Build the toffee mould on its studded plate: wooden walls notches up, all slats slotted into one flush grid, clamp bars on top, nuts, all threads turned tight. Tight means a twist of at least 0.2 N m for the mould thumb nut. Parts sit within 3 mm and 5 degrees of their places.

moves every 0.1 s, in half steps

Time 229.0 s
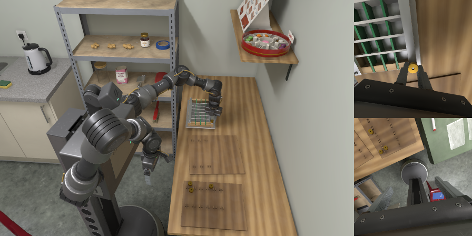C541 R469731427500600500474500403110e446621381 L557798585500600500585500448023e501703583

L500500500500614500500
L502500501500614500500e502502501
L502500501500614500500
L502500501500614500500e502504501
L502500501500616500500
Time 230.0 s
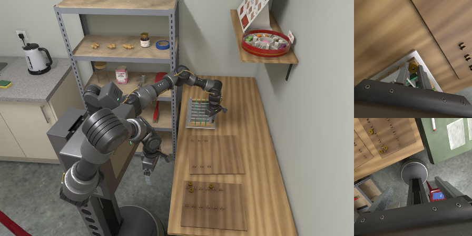C541 R469731427500600500474500403110e446621381 L557798585500600500416500446023e501703583

L501500498500598500500
L501500498500580500500
L501500498500548500500
hold
hold
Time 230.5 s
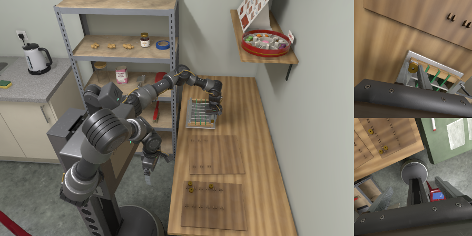C541 R469731427500600500474500403110e445621381 L557798585500600500401500490023e501702583

hold
L501498498500478500510
L501498498500454500500
L498500499500424500500
L498500499500402500500
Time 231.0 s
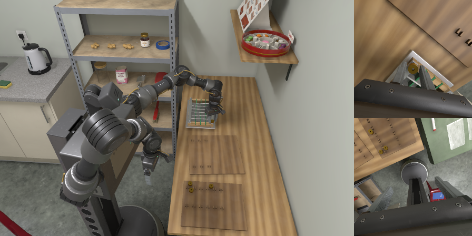C541 R469731427500600500474500403110e445621381 L557798585500600500411500454033e501703583

L499500502500390500500
L500500500500386500500
L499500502500386500500
L500500500500388500500
L500500500500388500500
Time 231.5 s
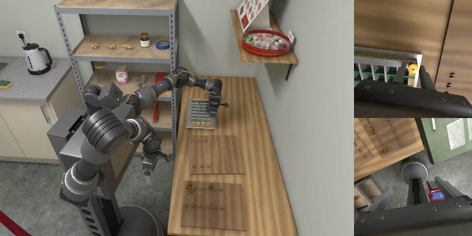C541 R469731427500600500474500403110e445621381 L557798585500600500490500400033e500706584

L501500498500388500500
L500498500500388500500
L498500499500388500500e501504503
L498500499502388501500
L500500500500388500500
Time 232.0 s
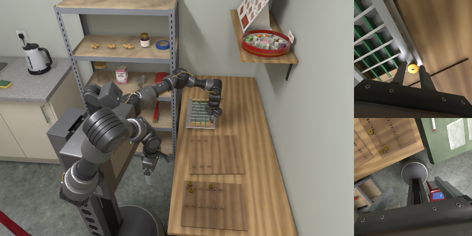C541 R469731427500600500474500403110e446621381 L557798585500600500578500437033e500709584

L500500500500388500500
L500500500500388500500e500504500
L500498500500390500500
L500498500500388500500
L498500499500386500500e497496501
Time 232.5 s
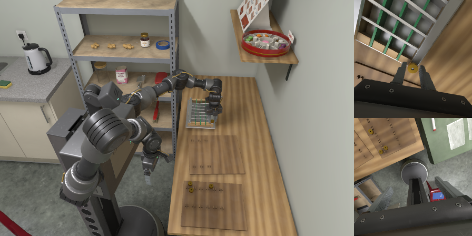C541 R469731427500600500474500403110e446621381 L557798585500600500595500530033e500711584

L499500497500388500500
L500498500500388500500
L499498502500388500500e500496500
L500500500500388500500
L501500498500388500500
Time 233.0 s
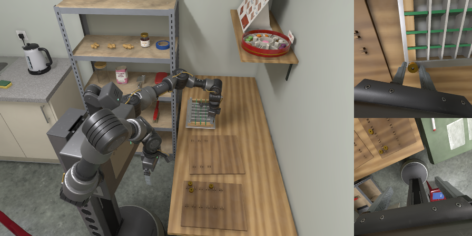C541 R469731427500600500474500403110e445621381 L557798585500600500527500596033e500710584

L498500499500386500500e500500500
L498500499498386499500
L500498500498388499500e499496502
L500500500500390500500
L501498498500404500500
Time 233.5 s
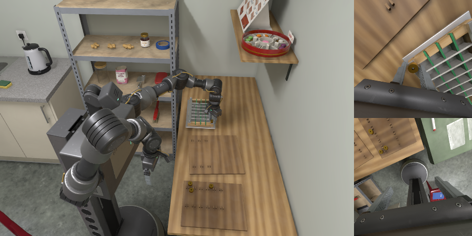C541 R469731427500600500474500403110e445621381 L557798585500600500435500576033e500710584

L498500499500422500500
L499500502500454500500
L499500502500482500500
hold
hold
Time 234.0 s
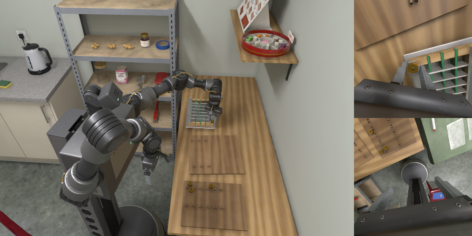C541 R469731427500600500474500403110e445621381 L557798585500600500417500555033e499711584

L501500498500516500467
L500500500500536500500
L500498500500562500500e503488499
L498498499500582500500
L499498497500600500500
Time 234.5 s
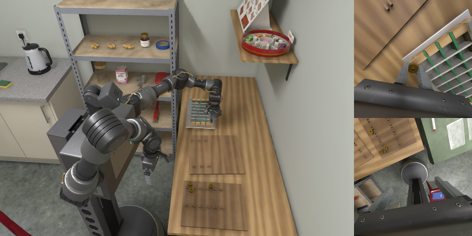C541 R469731427500600500474500403110e445621381 L557798585500600500452500588023e500710584

L498498499500610500500
L498498499500614500500
L498498499500614500500e505486499
Re500500500 L500498500500614500500
L500498500500614500500
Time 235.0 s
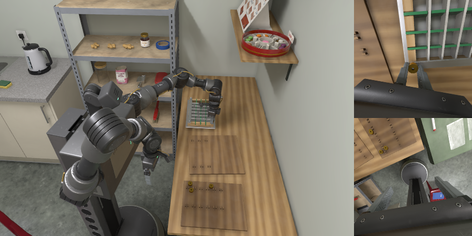C541 R469732427500600500474500403110e446621381 L557798585500600500547500588023e500707584

L500498500500616500500e505486499
L500498500500614500500
L500498500500616500500
L500498500500616500500
L500498500500616500500
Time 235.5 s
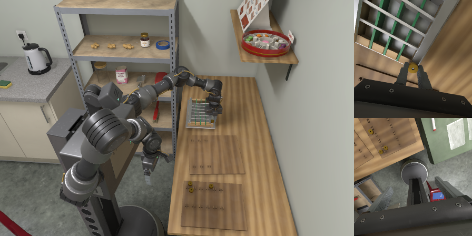C541 R469731427500600500474500403110e445621381 L557798585500600500599500516023e501704583

L500498500500614500500
L500498500500616500500
L500498500500614500500e501504503
L500498500500616500500
L500498500500616500500
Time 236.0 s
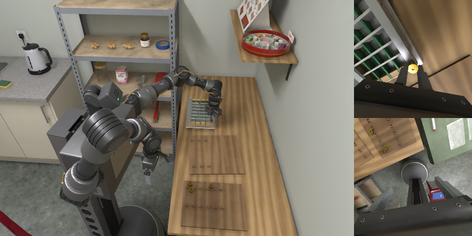C541 R469731427500600500474500403110e445621381 L557798585500600500558500419023e501704583

L500498500500616500500
L500498500500614500500e500502500
L500498500500616500500
L501498498500614500500e501502503
L501498498500616500500
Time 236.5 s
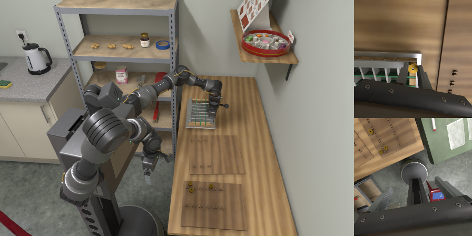C541 R469732427500600500474500403110e446621381 L557799585500600500472500404023e501703583

L501498498500616500500e501502503
L501498498500614500500
L501498498500612500500
L501498498500600500500
L501498498500580500500
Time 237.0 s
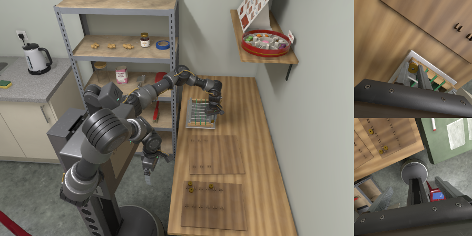C541 R469731427500600500474500403110e445621381 L557799585500600500403500476023e501702583

L501498498500546500500
L501498498500518500500
hold
hold
L501498498500478500510
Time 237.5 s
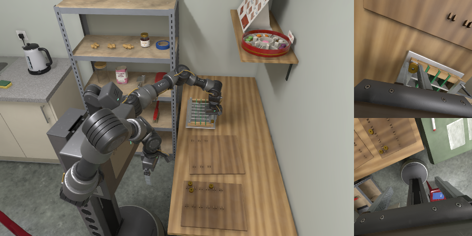C541 R469731427500600500474500403110e445621381 L557799585500600500401500489023e501702583

L501498498500454500500
L501498498500424500500
L497500501499400502500
L497500501500388500500
L497500501500388500500
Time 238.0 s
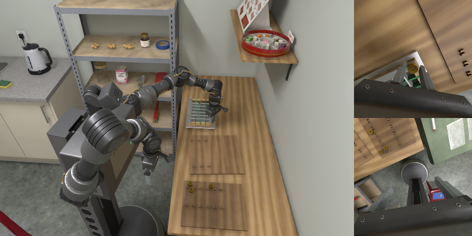C541 R469731427500600500474500403110e445621381 L557798585500600500436500423033e501704583

L500500500500390500500
L500500500500388500500
L500500500500388500500
L500500500500388500500
L500500500500388500500
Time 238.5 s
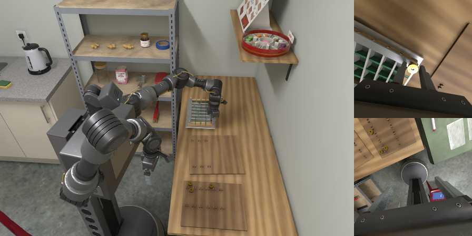C541 R469731427500600500474500403110e445621381 L557798585500600500529500404033e500708584

L500500500500388500500e502506501
L498498499500386500500
L499498497500388500500
L498500499500388500500
L500500500500388500500
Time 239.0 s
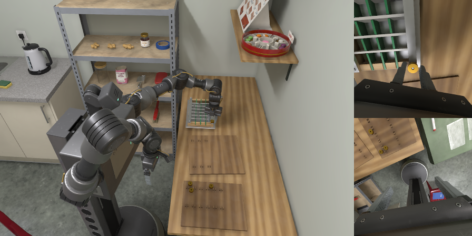C541 R469731427500600500474500403110e445621381 L557798585500600500593500462033e499710584

L500500500500388500500e504498500
L500500500500388500500
L500498500500390500500e503492499
L498500499500388500500
L501498498500388500500
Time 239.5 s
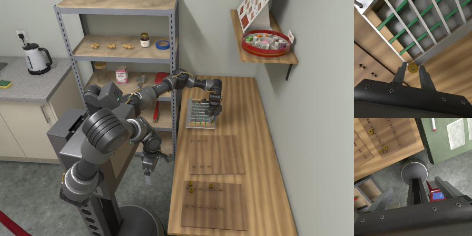C541 R469731427500600500474500403110e446621381 L557798585500600500577500564033e500710584

L500500500499386502500e500500496
L500500500500386500500
L500498500500388500500e500496500
L498500499500388500500
L500500500500388500500e501498498
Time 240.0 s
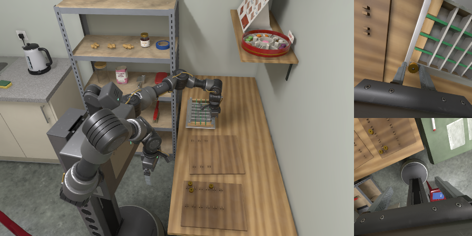C541 R469732427500600500474500403110e445621381 L557798585500600500488500599033e500710584

L500500500500388500500
L500498500500390500500e500500500
L498500499500404500500
L500498500500422500500
L500500500500454500500
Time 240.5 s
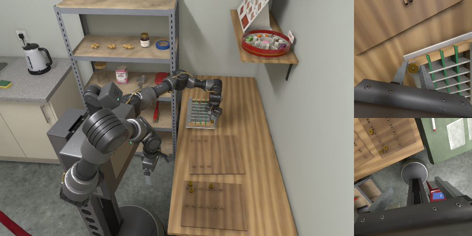C541 R469731427500600500474500403110e446621381 L557798585500600500419500558033e500711584

hold
hold
hold
L498500499500516500467
L498498499500536500500
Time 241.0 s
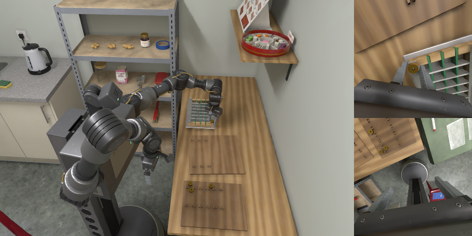C541 R469731427500600500474500403110e446621381 L557799585500600500419500559033e500711584

L500498500500562500500
L500498500500582500500e503486499
L500498500500600500500
L500498500500608500500
L501498498500614500500
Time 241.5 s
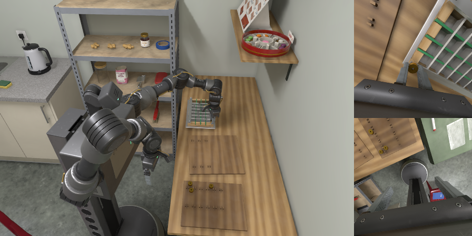C541 R469731427500600500474500403110e446621381 L557799585500600500489500599023e500709584

L501498498500614500500
L501498498500616500500
L500498500500614500500e504486500
L500498500500614500500
L500498500500614500500
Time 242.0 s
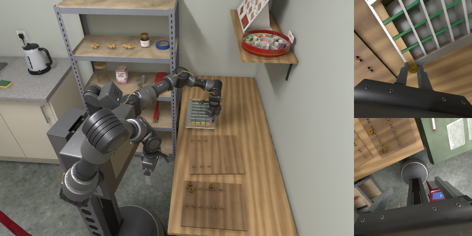C541 R469732427500600500474500403110e445621381 L557799585500600500578500562023e500706584

L500498500500614500500
L500498500500616500500e504482498
L500498500500614500500
L500498500500614500500
L501498498500614500500e501498498
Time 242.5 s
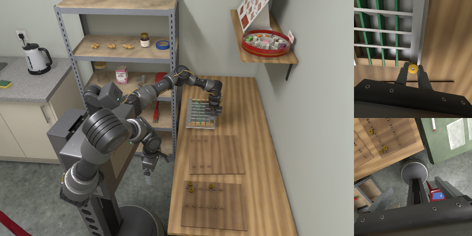C541 R469731427500600500474500403110e446621381 L557799585500600500594500467023e501703583

L501498498500610500500e501506503
L501498498500586500500
L500498500500558500500
L500498500500542500500
L500498500500538500500
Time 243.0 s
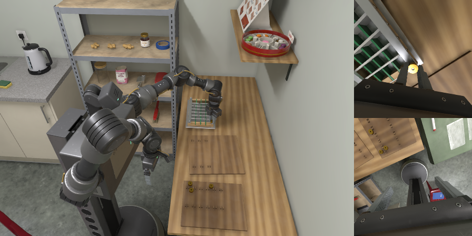C541 R469731427500600500474500403110e446621381 L557799585500600500557500418023e501704583

L500498500500538500500
L501498498500542500500e500506500
L501498498500566500500
L501498498500594500500
L500498500500610500500
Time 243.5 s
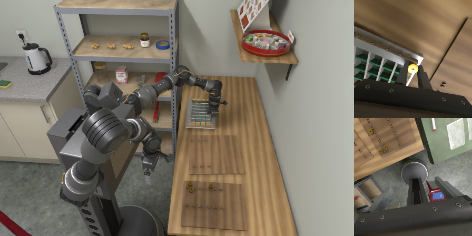C541 R469731427500600500474500403110e445621381 L557799585500600500502500400023e501703583

L500498500500614500500e499506502
L500498500500616500500
L501498498500614500500
L501498498500616500500
L501498498500612500500
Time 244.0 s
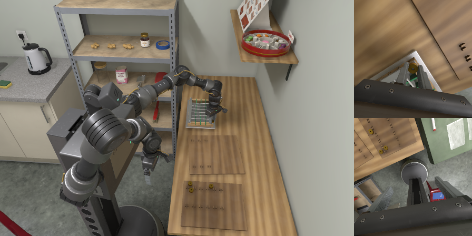C541 R469731427500600500474500403110e445621381 L557799585500600500416500445023e501703583

L501498498500600500500
L500498500500580500500
L500498500500546500500
L500498500500518500500
hold
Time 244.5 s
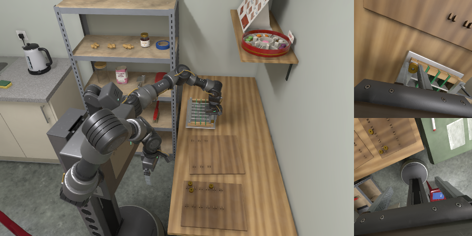C541 R469731427500600500474500403110e445621381 L557799585500600500401500490023e502701582

hold
L501498498500478500510
L501498498500454500500
L500498500500424500500
L497500501500400500500
